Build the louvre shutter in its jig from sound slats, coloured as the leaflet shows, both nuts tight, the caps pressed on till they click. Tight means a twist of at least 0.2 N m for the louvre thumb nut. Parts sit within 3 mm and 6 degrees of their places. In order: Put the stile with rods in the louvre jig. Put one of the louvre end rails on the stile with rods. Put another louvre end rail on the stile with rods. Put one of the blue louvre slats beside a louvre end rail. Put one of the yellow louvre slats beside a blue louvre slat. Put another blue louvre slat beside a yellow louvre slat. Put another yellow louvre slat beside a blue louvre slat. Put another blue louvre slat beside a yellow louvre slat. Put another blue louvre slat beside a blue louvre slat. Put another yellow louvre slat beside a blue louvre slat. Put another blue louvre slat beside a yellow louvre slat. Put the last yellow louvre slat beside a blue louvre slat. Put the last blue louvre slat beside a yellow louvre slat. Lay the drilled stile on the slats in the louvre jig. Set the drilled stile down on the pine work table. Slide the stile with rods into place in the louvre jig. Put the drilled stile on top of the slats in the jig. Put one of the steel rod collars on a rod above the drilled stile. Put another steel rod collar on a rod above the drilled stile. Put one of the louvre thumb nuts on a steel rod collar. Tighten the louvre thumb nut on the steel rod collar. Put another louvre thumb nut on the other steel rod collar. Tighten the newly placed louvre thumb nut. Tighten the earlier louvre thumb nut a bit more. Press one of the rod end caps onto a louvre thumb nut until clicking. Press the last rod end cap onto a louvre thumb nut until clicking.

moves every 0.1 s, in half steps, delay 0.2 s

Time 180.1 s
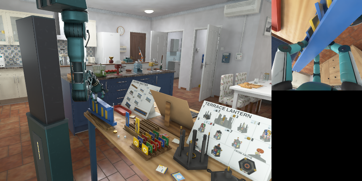C514 R423600563489597522421504439044t500462652i523514650m479512651e424561477

R498536496
R498536496
R500536498
R500536498
R500536498489500505500
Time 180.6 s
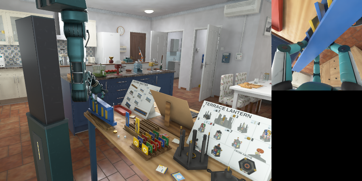C514 R423601563490596525421508439043t500461652i523513650m479512650e424561475

hold
R500532496
R498528496
R500520498
R502496502
R500482500
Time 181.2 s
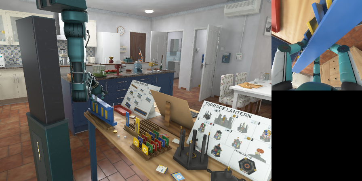C514 R423604563489597521421505439038t500463652i519511649m481511650e424561475

R500480498i498499499
R500484500
hold
hold
hold
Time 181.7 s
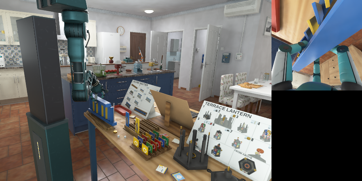C514 R423600563488597520421503439038t500463653i519511649m480511650e424561477

Rt500513496i499500500m508494496
hold
R500508500502498500500m508494496
R502518502506496503500m508494496
R502526504506496503500i499500500m507494497
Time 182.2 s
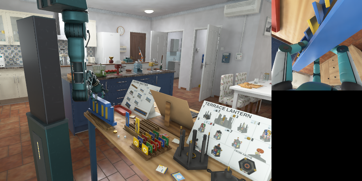C514 R423601563488597520422503438038t500463652i519511649m480511650e424561476

R502528504506496503500m507494497
R502524502i498500499m507494496
R500522500i497498499
R500516500t500509498i495497498m509495497
R500516498
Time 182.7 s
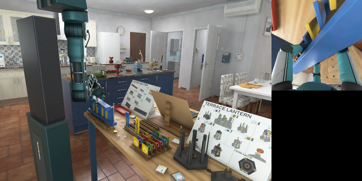C514 R424607564485596523423504436027t500473650i518510649m484509648e424561474

R500514496t500505500i496498499m506496499
R500510496t500505499i496498499m505497499
R500506498t500504500i496498500
R500504498500498500500i498499500m502499500
Rt500499502i503501503m498501503
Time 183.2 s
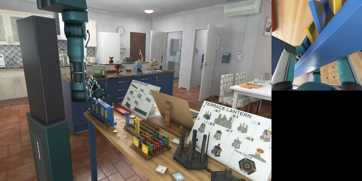C514 R423610563485596524423504436012t500480649i512507647m492504647e424561473

Rt500500501i501501502m500500502
Rm499500502
Rt500501500
Rt500502500i499499500m501499500
Rt500501500i500500501m501500500
R502500500500500502500
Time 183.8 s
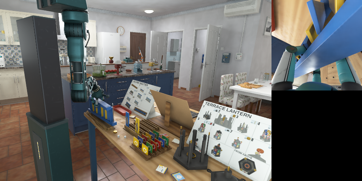C514 R423610563485596524424504435012t500481650i512507649m492505649e424561472

R504500502t500502500i499499500m501499500
R504500502498500502500t500503500i497498499m503498499
R502500502498500504500t500504499i496498498m504498498
R504498502498500504500
R506496503498500504500t500504499i497498499m504498499
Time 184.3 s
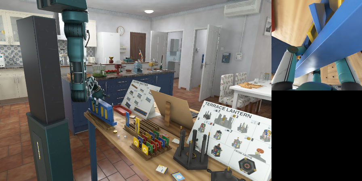C514 R424610563483596522424502435007t500484650i510506649m494504649e424561473

R504498502498500504500m504498499
R504498502t500502499i499499500m502499499
R502498500498500502500t500503499i498499499m503498498
R502498500m504498498
R502498500500502502500t500504499i497498499m505497498
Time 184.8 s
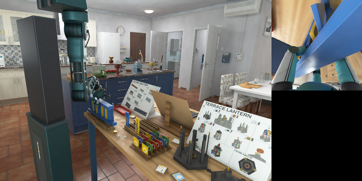C514 R425610564481596520424499435005t500485650i509505649m494503649e424561475

hold
Rt500505498i496497498m506497497
Rt500506498i494497497m507496496
Rt500506497i494496496m508495495
R500498500500500500500t500507497i493496496m509495495
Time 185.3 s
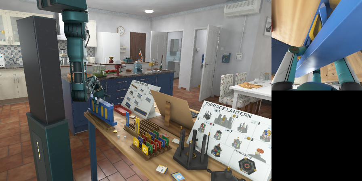C514 R425610564480596520423498436003t500486650i508505649m495503649e424561475

R502498500
R504498500500500502500
R504498500498500502500
R504498502498500502500
R506498503498500504500
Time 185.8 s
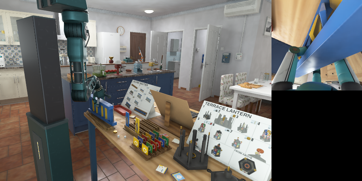C514 R425610564479596519424496435001t500488649i507504649m495503649e424561476

R506498503498502504500
hold
hold
R500498498500500500500
hold
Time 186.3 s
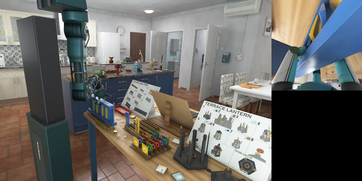C514 R426610565477596518424494436001t500488649i507504649m495503649e424561478

hold
R500498502
hold
R498498504
hold
R495498505
R493500507
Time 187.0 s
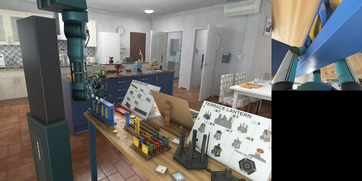C514 R425610565477596518424493436001t500488649i507504649m495503649e424561478

R493500507
R495498505
R497498506
hold
hold
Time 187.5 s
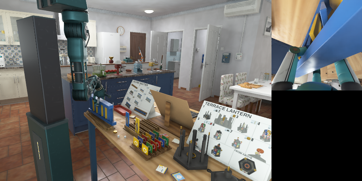C514 R424610566477596518424493436000t500488649i508504649m495503649e424561479

R498498502
hold
hold
R500500500
hold
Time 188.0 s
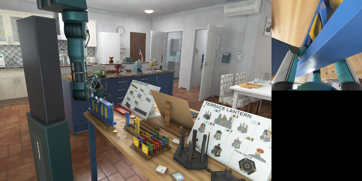C514 R424610567477596518424493436000t500489649i508504649m495503649e424561480

hold
Rt500501500i497499499m503498498
Rt500495502i505503502m494504501
Rt500491503i510506503m487507503
Rt500491502i511506503m486508503
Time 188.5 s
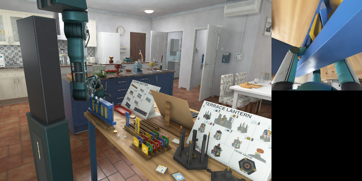C514 R424610567477596518424493436002t500488650i508505649m495503650e424561480

Rt500493501i509505502
Rt500495501i504502501m496502501
Ri501500500
Rt500496501i502501500m498501500
Rt500496501
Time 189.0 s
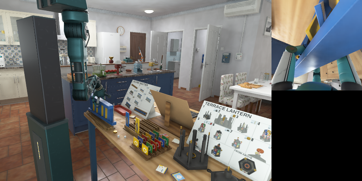C514 R424610567477596518423493436028t500477652i519511652m481511653e424561480

R500500500t500496500i502501500m497502500
R502500498t500496500i502501500
R502500496t500498500
R504500497t500499500
R504500497
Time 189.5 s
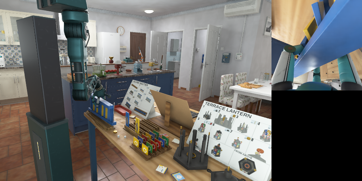C514 R424610567477596518424494436036t500472653i522513652m478513653e424561479

Rt500501500
hold
R500500500t500502500
hold
hold
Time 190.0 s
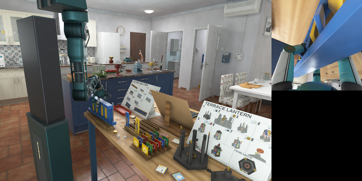C514 R425610566477596518424494436036t500472653i522513652m478513653e424561479

hold
hold
hold
hold
hold
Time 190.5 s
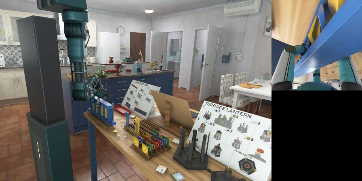C514 R425610566477596518424494436035t500474653i522513652m478513653e424561479

hold
hold
R502500498t500499500i501501500m499501500
R504500497t500498500i502501500m498501500
R505500495t500495500i505503500m495503500
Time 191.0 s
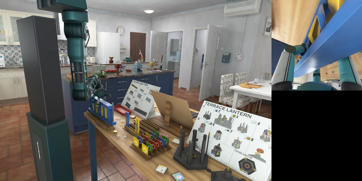C514 R425610566477596518424494436036t500474653i523513652m478513653e424561479

Rt500498500i502501500m498501500
R502500496t500495500i505503500m495503500
R502500496t500498500i502501500m498501500
R502500496t500494500i505503500m495503500
R502500496t500499500i501501500m498501500
